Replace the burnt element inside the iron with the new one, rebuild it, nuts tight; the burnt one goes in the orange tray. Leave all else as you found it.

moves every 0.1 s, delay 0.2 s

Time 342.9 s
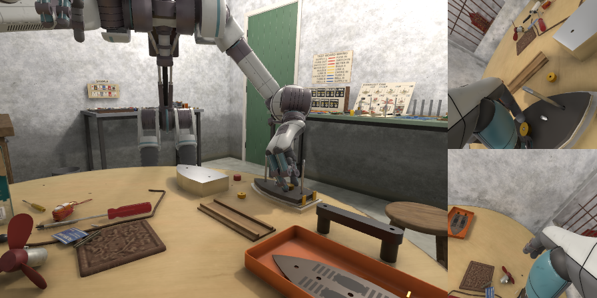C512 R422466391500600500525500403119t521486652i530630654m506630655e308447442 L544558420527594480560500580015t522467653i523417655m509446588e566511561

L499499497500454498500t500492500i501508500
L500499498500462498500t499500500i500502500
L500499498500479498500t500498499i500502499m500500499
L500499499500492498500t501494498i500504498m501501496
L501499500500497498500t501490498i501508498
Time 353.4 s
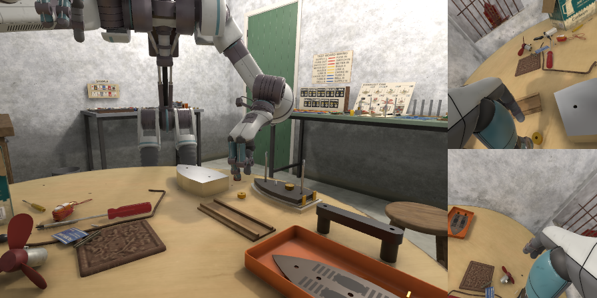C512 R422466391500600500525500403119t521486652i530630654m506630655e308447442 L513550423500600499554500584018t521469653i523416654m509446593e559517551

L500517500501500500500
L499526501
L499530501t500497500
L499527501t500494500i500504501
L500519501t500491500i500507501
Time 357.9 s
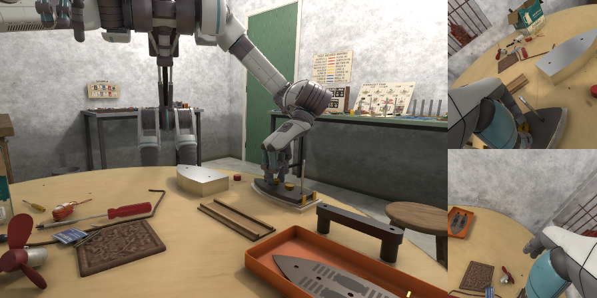C512 R422466391499600500525500403119t521486652i530630654m506630655e308447442 L537557429501600499587500549007t523461653i524422655m509444579e574504552

L500500499501542500500t501495499i501505499
L500500499502521500500t500499500i500499500
L500500500502507500500t499500500
L500501501501503500500t499501500
L500501500503488500500i500499500
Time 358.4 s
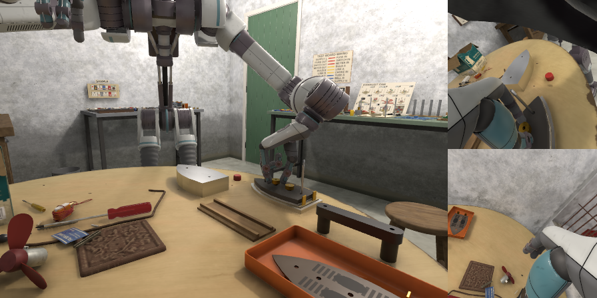C512 R422466391500600500525500403119t521486652i530630654m506630655e308447442 L537557429500600500598500482009t524462653i524421656m509444579e575500530

L500501499506465500500t500502500
L501501499508450501500t499505499i499494499m500500501
L503500500508445502500t499507499m500501507
L503499500507446504500i499496499m500500507e495511546
L503500501506447506500t499501500i500499500m500500507
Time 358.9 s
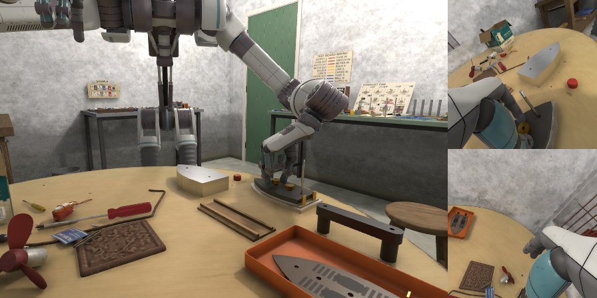C512 R422466391500600500525500403119t521486652i530630654m506630655e308447442 L537558429497599509594500534015t523466653i523418655m509444580e575502537

L503501502504448506500i500501500m500498505
L503500502502449506500m500500503e480516548
L501500503500450505500t500498500i500502500m500501506
L500501504499452502500t500495500i500505500e454531539
L500500504499456500500t500492500i501508500m500501503
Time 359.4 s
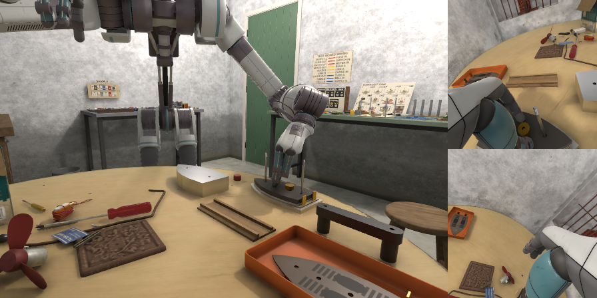C512 R422466391500600500525500403119t521486652i530630654m506630655e308447442 L538558429476597507525499597018t521468653i523416655m509444589e570508561

L500500502499471499500i501504500
Lt500498499i500503499m500500499
L500500500t501496499i501506498m500500496
hold
L500500500500503500500t500497499i500503499m500500496
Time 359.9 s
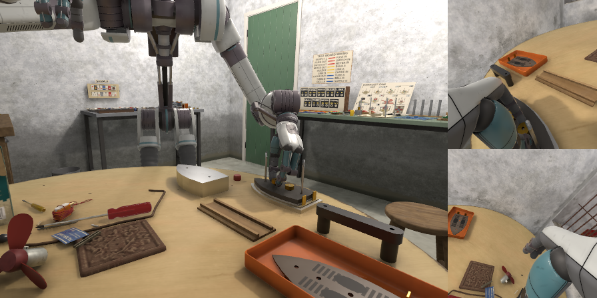C512 R421466391500600500525500403119t521486652i530630654m506630655e308447442 L538557430475596493474500596009t521463653i523421655m509446592e551521573

L500500499500519500500m500500496
L500500497500537500500m500500496e554466480
L502500496500545500500m500500496
L502500496500546501500t501496499i501505499m500500496e539471460
L500499497501547501500i501505499m500500496e523482452
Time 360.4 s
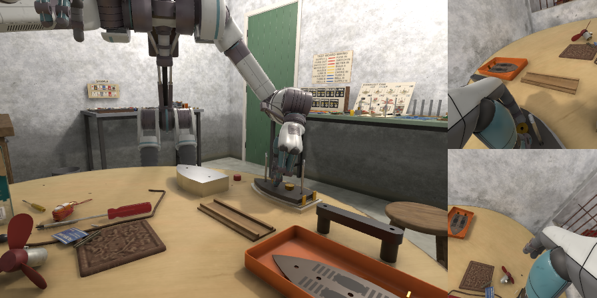C512 R421466391500600500525500403119t521486652i530630654m506630655e308447442 L537558429475597503510500599008t522462652i523422654m509445586e563513569

L498499497501550501500t500493499i501506499m500500496
L497499497501554502500t500492498i501508498m500499497
L497498497501557502500m500499498
L496499498501558501500t501492498i501509498
L495498498501558500500m500500499
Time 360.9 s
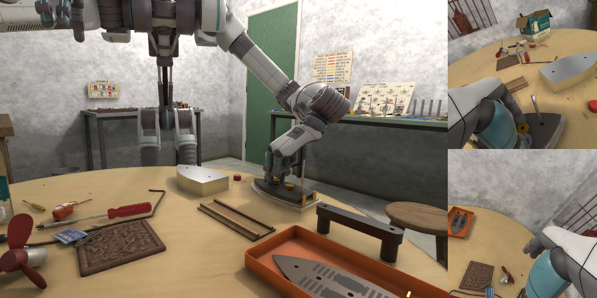C512 R422466391499600500525500403119t521486652i530630654m506630655e308447442 L537558429487597521586500551008t522462652i524422654m509445580e575503542

L495498499501556500500t501493499i501507499
L497498499502538500500t500497499i500502499
L499498499502517499500t500499500i500499500m500500501e498491480
L500499500501506499500t499500500i500499500
L500499500500500500500i500499500
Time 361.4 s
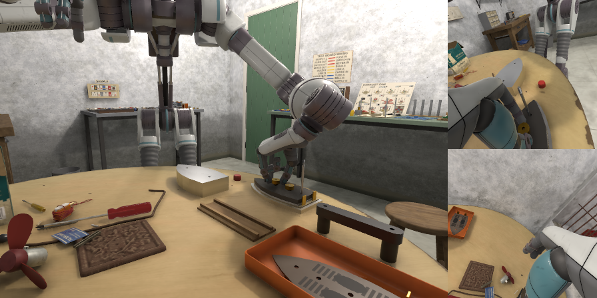C512 R421466391499600500525500403119t521486652i530630654m506630655e308447442 L537558429508597524594500467009t522463653i523422654m509445579e570498512

L500500500500479500500t500501500i500499500
L502500500500455500500t500502499i500498499
L504501501500443500500i500498500
L506500502499441500500
L505499503499443500500
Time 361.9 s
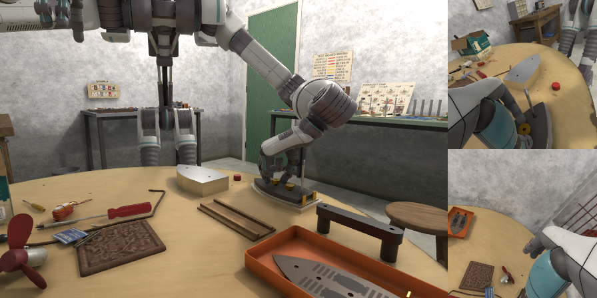C512 R421466391500600500525500403119t521486652i530630654m506630655e308447442 L537558428499596526600499507013t522465653i523420654m509445580e573498519

L504500503499445500500m500500502
L502500503498449500500t500501501i500499500m500501507
L501500503497453500500t500502501i500498500m500500507
L501500504498456500500i499500500m499501511
L500500504498458500500t500497500i500504500
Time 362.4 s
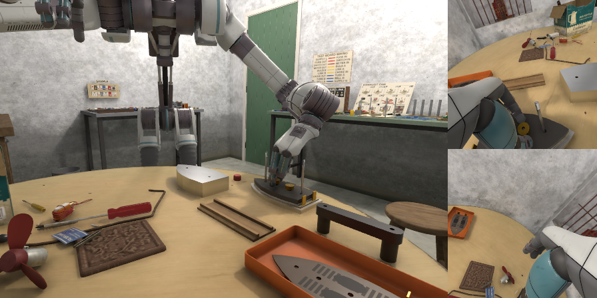C512 R422466391500600500525500403119t521486652i530630654m506630655e308447442 L538558429478597514547498588014t522466653i523418654m509445584e577501553

L499500503499458500500t500493500i501508500e462530534
L499500503499461499500t500496500i501504500
L499500502499475499500t500497500i500499500
L500500501499490498500t501499499i500503499m500500499
L501500500500497499500t501495499i501508498m500500497
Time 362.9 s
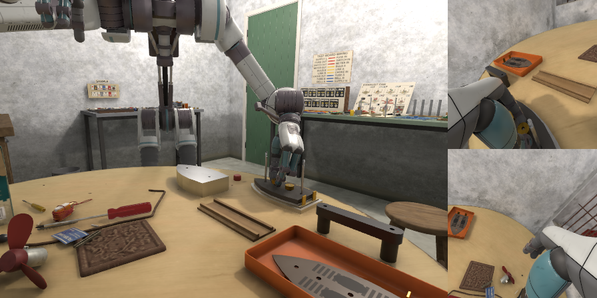C512 R422466391500600500525500403119t521486652i530630654m506630655e308447442 L538558430474596494476499597010t521463653i524421655m508446593e563513572

L500501500500502500500t501491498i501512497m501501496
L500501499500519499500t501491498m501500496
L500500498500535499500t501491498m500500496e550462480
L502500497500542501500m500500496e549461470
L502500497501543502500m500500496
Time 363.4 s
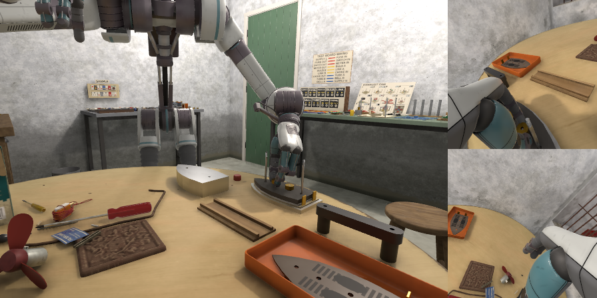C512 R421466391500600500525500403119t521486652i530630654m506630655e308447442 L537558430475597497490500599007t522462653i523422655m509446589e563512572

L501499497501542501500t499491498m500500496e521482458
L500499497500545501500
L498500497500549501500m500500496
L497499497501552501500
L497499497502556501500
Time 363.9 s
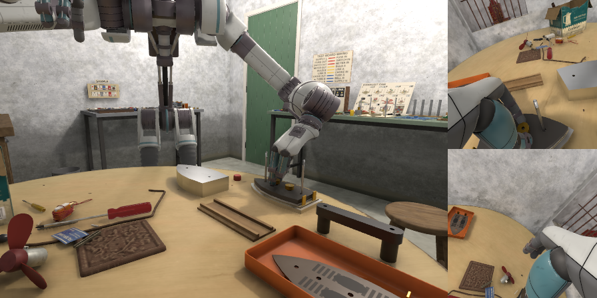C512 R422466391499600500525500403119t521486652i530630654m506630655e308447442 L538558429481597516565500576007t523461653i523423654m509446583e579499552

L496499498501559501500m500499498
L495499499501560500500
L496499499502551500500
L498498499502528500500
L499499499501509499500
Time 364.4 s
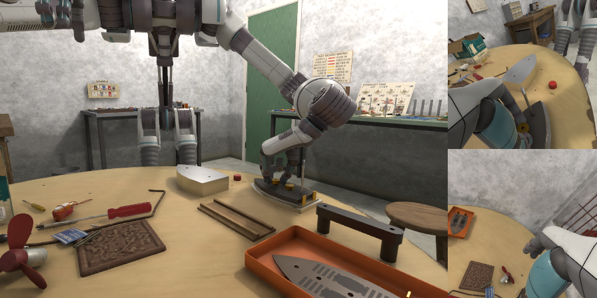C512 R422466391499600500525500403119t521486652i530630654m506630655e308447442 L537558429504597524598500482008t522462653i524423654m509445579e575496518

L500499500
Lt499494498i501506498m500499499
Lt500497499i501504499
L499499499500501500500t500499500i500501500m500501500e502496497
L499499499500502500500t501500500i500501500m500501501e503494496
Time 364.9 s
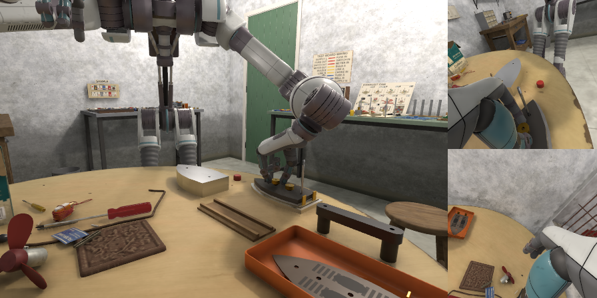C512 R422466391500600500525500403119t521486652i530630654m506630655e308447442 L537558429509597524594500467008t522462653i523423654m509444579e572495511

L500499500500503500500t500501500i500499500
L501500501500493500500
L502500500500469500500t500501500i500499500
L504501501500449500500t500504500i499496500
L505501502500442501500
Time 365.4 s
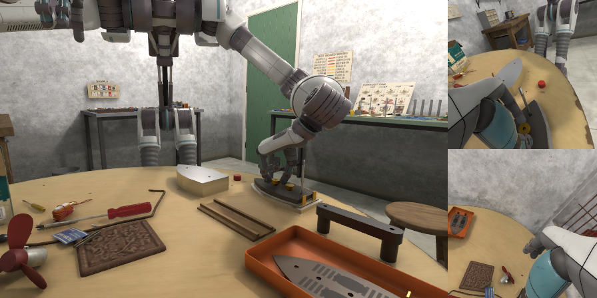C512 R421466391500600500525500403119t521486652i530630654m506630655e308447442 L537557428507597525597499475011t522464653i524421655m509445579e573493510

L505500503499442501500t501504500
L504499503498444500500t500501500m500501505e515498570
L503499503498448500500i500499500m500500507
L502499502498454501500m500500507
L501500503498458501500m500499505
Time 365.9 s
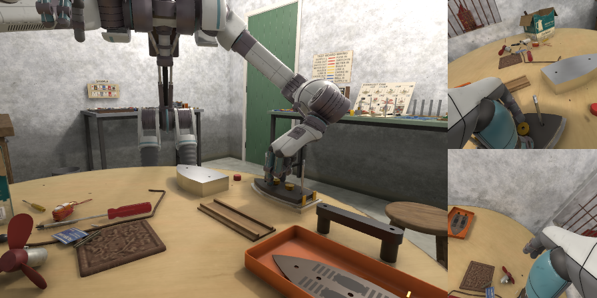C512 R422466391500600500525500403119t521486652i530630654m506630655e308447442 L538558429483596520571498570016t522468653i523417655m509446582e581496542

L501500503498461500500t499498500i500501500m500500507
L500500503499462499500t499495500i500505500e484515536
L499499503499462499500t500491500i501508500
L498500503499462499500t500495500i501505500
L500500502499473499500t500499500i500501500
